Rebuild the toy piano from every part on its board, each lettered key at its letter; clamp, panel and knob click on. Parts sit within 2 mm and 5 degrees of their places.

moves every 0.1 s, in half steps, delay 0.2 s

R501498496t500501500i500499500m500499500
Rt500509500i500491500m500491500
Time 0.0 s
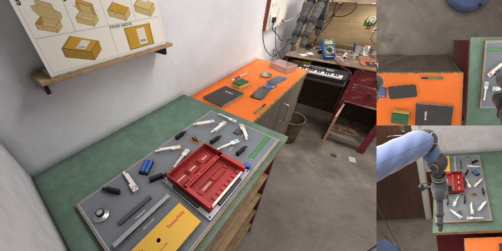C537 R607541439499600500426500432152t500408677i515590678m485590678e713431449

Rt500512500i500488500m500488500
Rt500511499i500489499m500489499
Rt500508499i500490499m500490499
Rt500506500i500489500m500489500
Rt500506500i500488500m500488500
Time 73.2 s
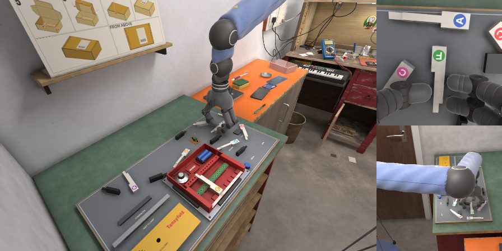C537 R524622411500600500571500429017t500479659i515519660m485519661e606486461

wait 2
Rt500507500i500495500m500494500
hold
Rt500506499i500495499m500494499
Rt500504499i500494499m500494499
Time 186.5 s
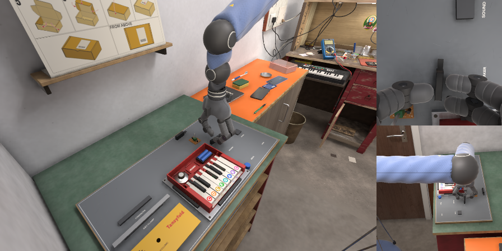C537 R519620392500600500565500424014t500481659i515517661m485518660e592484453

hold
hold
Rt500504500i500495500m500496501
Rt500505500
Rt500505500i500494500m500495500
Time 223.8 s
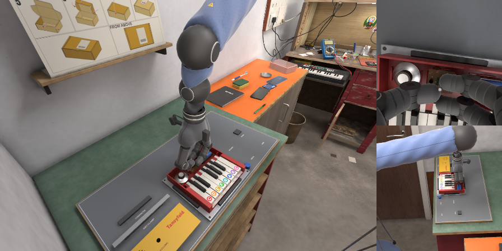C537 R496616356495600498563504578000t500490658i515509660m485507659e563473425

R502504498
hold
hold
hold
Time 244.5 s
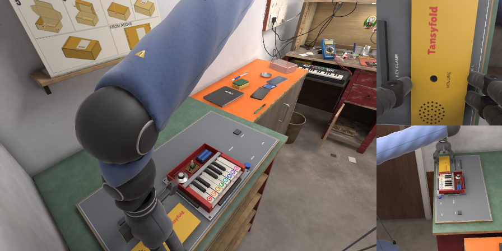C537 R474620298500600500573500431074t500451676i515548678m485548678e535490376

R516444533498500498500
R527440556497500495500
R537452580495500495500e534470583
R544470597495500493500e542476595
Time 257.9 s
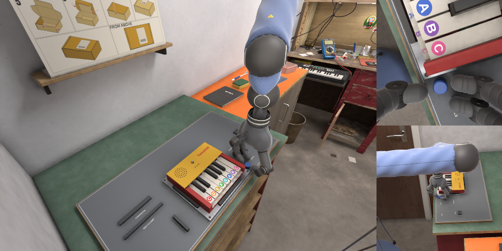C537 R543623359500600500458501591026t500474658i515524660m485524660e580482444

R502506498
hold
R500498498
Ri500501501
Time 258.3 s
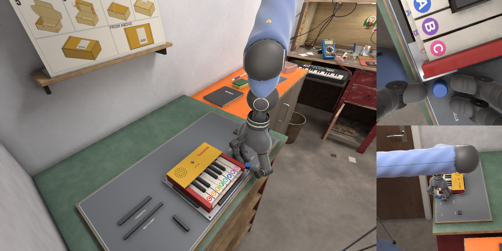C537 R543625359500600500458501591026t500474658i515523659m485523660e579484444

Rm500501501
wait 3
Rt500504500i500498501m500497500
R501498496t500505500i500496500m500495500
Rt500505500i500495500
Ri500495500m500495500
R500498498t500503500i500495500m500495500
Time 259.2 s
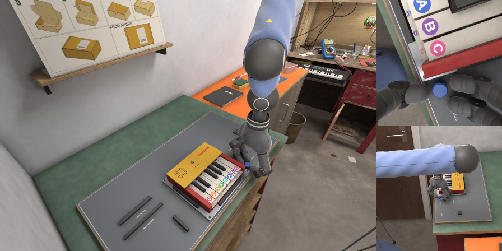C537 R543625359500600500458501591020t500478658i515521660m485520660e579484444

Rt500503500i500495500m500495500
R500498498502500500500t500503500i500495500m500495500
Rt500498500i500501500m500495500
Rt500498500i500501500m500495500
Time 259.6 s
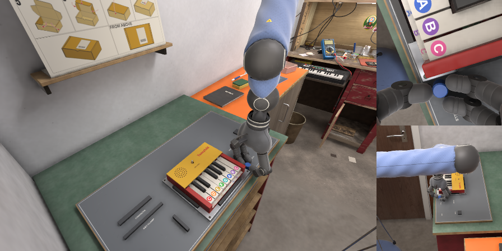C537 R543625359500600500458500591012t500481659i515517660m485515660e579484444

Rm500495500
Rt500501500i500499500m500500499
Rt500504499i500497499m500499499
Rt500507497i500495498m500498498
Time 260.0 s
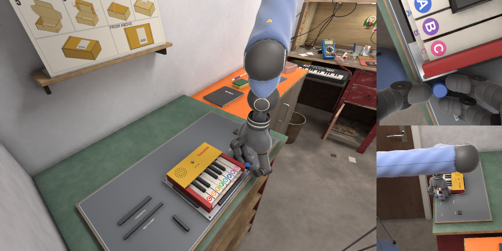C537 R543625359500600500458500591010t500480658i515517660m485509660e579484443

Rt500507497i500494497m500496498
Rt500504499i500494498m500498499
Rt500502500m500499500
Rt500503499
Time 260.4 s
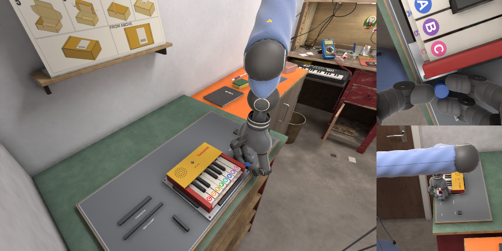C537 R543625359500600500458500591006t500483657i515517660m485507658e579484443

Rt500504499i500493497m500499500
Rt500505498m500498499
Rt500504499m500499500
Rt500504498i500492496m500499499
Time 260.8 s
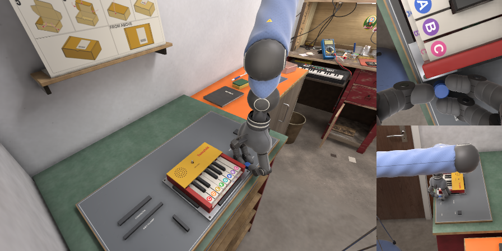C537 R543625359500600500458500591006t500483658i515517660m485507658e579484443

Rt500505498m500498499
hold
R500498498i500491496m500498500
R500488498t500506498
R500474498t500505498m500500501
R494452497500502500500t500503499i500492497
R485436495i500492496m500501500
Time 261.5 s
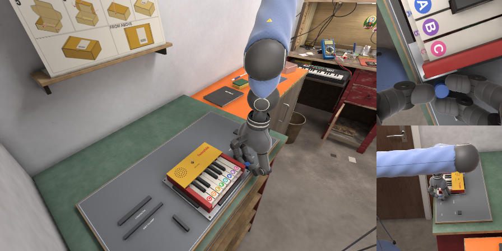C537 R543624359500600500458500591004t500484658i515517661m485505658e579483443

R463438493502506502500
R440452493503508505500t500504498i500491495m500500499
R416474493503512505500t500503499i500492496e473482471
R398488492503516505500m500500501e462492463
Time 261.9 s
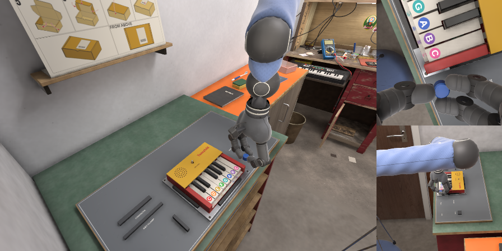C537 R539613358499600500460499592005t500484658i515517661m485506658e580476443

R390498491503516507500i500491496m500500501e457500458
R390498491505516507500t500504498e455508457
R399498494505514507500i500491495m500499499e459508458
R414498493505512507500t500505497
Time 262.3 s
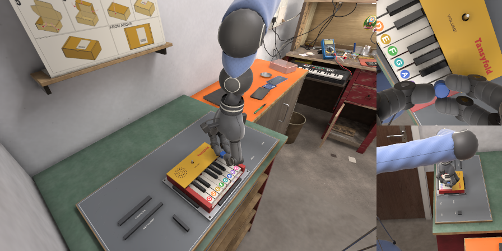C537 R518610357496600502469497595005t500484658i515516661m485505659e573473435

R436500495503510507500i500490494
R458502495501508504500
R480504496501504504500t500504498i500491495
R492504497t500504499m500501501
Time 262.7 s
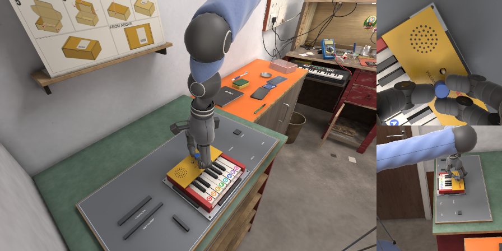C537 R500610357493600506479493597004t500484658i515516661m485505658e565474427

Rt500503499i500492496
hold
R502498498
hold
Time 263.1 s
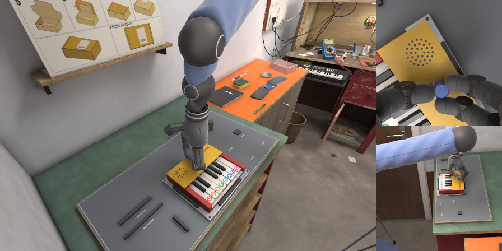C537 R497612357492599506480492598005t500484658i515516661m485505658e563476426

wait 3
R500498498
R500502498495502503500
R502504498
R502504500i500491495
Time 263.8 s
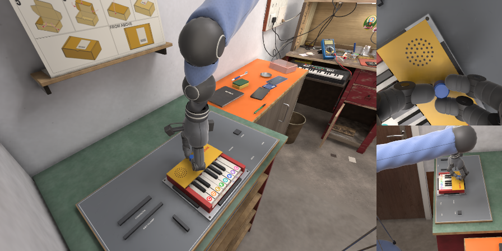C537 R497612357492599506480493598005t500484658i515516661m485505658e563476426

R500504498
R501508496
R501508496
R500506498
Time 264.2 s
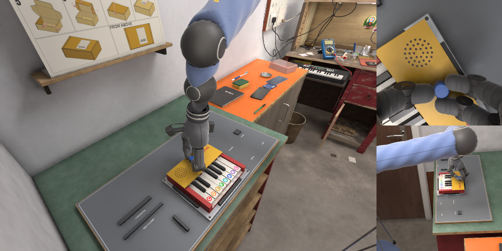C537 R497614357491599504481494598005t500484658i515516661m485505658e565477428

R502502498
hold
R502498498t500504499
hold
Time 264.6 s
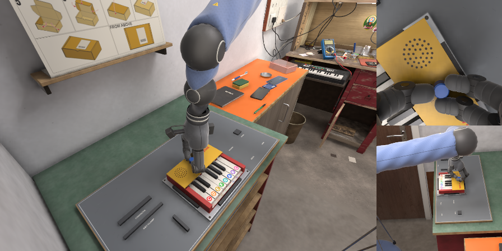C537 R497615357490599504481494598005t500483658i515516660m485505658e564478427

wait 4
Rt500502499i500495497
Rt500501500i500499500
Rt500499500i500501500m500502500
Rt500497500i500503500m500503500
Rt500496500i500503500m500504500
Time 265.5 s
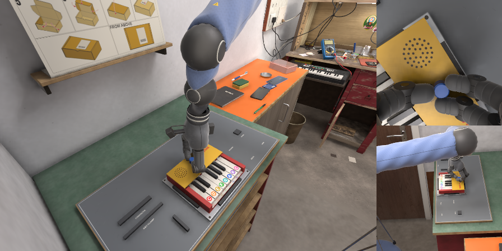C537 R497615357490599504481494598005t500483658i515517661m485505658e564478428

Rt500493500i500506500m500511501
Rt500496500i500505499m500513501
Ri500501499m500510501
hold
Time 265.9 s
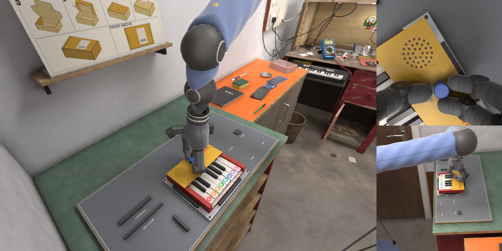C537 R497615357490599504481494598014t500479658i515521661m485511659e564478428

Ri500498500
R500494498
R500486498t500501500
R500478498
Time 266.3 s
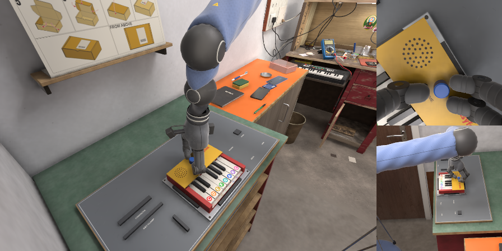C537 R497615357490599504481494598022t500476658i515522660m485520660e564478428

R500470502498500498500
R497472508497500493500
R493482517498500489500
R494494521496500489500
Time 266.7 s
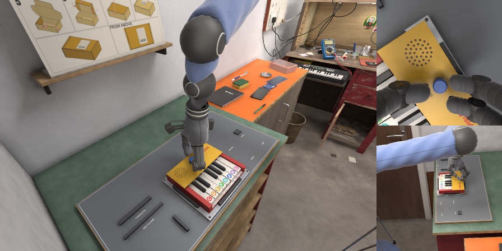C537 R496610357491600503481495598021t500477658i515521660m485520660e565476428

R493500519496500489500
R496500511497500493500
R499500504499500496500
hold
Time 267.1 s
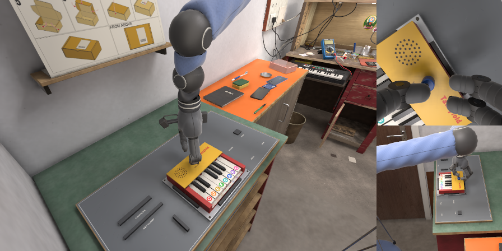C537 R495610362499600500481500598021t500477658i515521660m485520660e566476429

hold
R500498498
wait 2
R501500496
R503502496
R502506498
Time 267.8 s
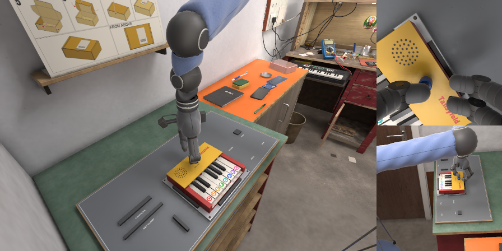C537 R495610362500600500481500598021t500477658i515521660m485520660e566476429

R500508498
R500510498
R500510498t500500501
R502514498t500499502
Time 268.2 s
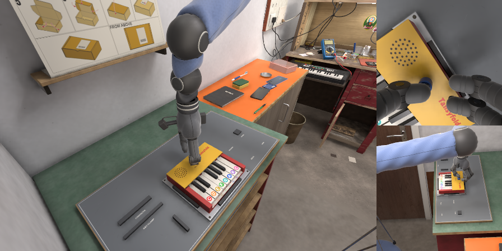C537 R495612362500600500481500598020t500478657i515521660m485520660e566477429

R502518500t500499503
R500498498500500500500t500498504
R500496500t500497505
Rt500497504
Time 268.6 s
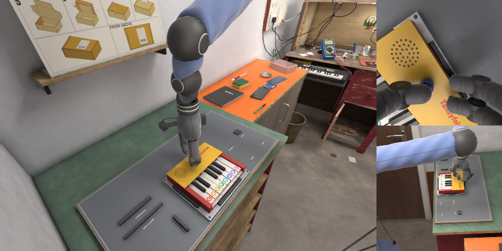C537 R495613362500600499481501598019t500479655i515521660m485520660e565478429

hold
Rt500498503
hold
hold
R502494500504502501500
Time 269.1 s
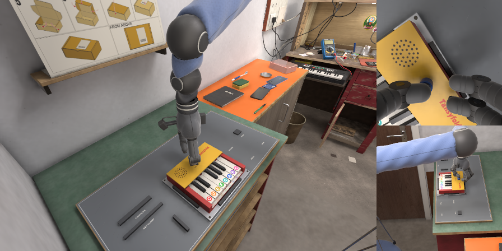C537 R495612362500600499481501598020t500478659i515521660m485520660e566478429

R502482500t500497503
R502470498
R502460498t500500499
R502466498t500502497
hold
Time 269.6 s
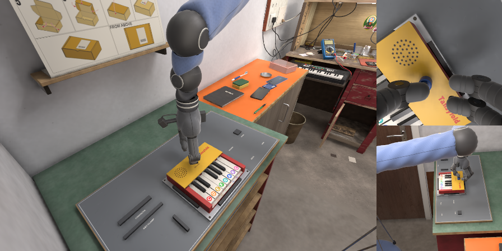C537 R495609362500600500481500598022t500476661i515521660m485520660e566476429

hold
hold
R501496496t500499500i500501500m500502500
R503484496t500490500i500509500m500510500
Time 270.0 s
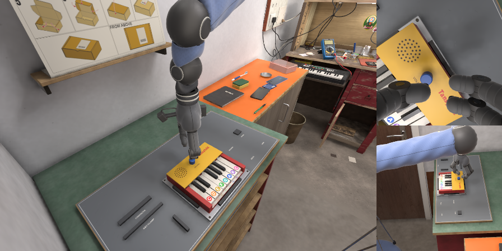C537 R495605362500600500481500598020t500478659i515521660m485520660e567474429

R502470498t500485504i500518507m500518507
R500448498t500484510i500518512m500518512
R500430498t500487511i500513510m500513510
R500414498m500506505
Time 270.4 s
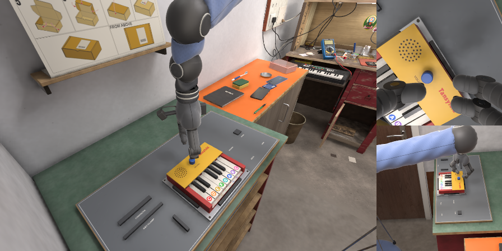C537 R495602362500600500481500598038t500469660i515530662m485530662e568472430

R500408498e516448499
R503418496t500497501e513454496
R501436496t500500499e509466495
R500464498t500501499
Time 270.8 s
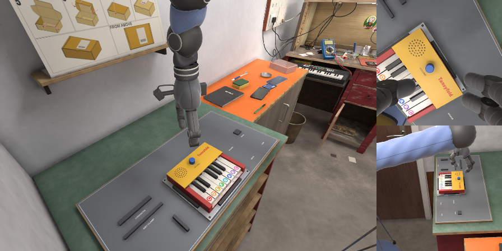C537 R495586362499600500481500598064t500456671i515543672m485543672e571463430

R500486498
hold
hold
hold
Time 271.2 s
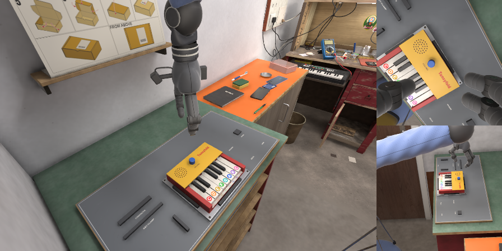C537 R495577362500600500481500598064t500456670i515543672m485543672e573457430

hold
hold
hold
hold
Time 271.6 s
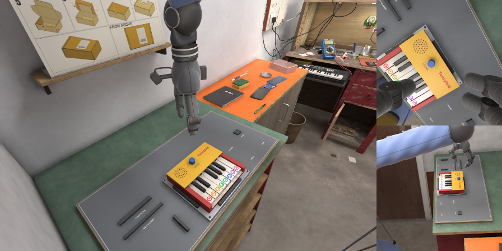C537 R495577362500600500481500598064t500456670i515543672m485543672e573457429

hold
hold
hold
hold
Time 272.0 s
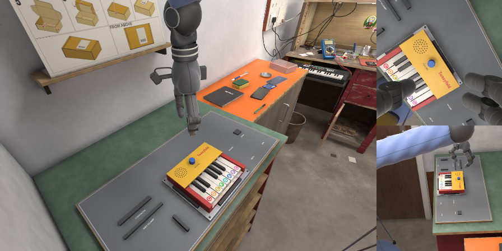C537 R495577362500600500481500598064t500456670i515543672m485543672e573457429

done
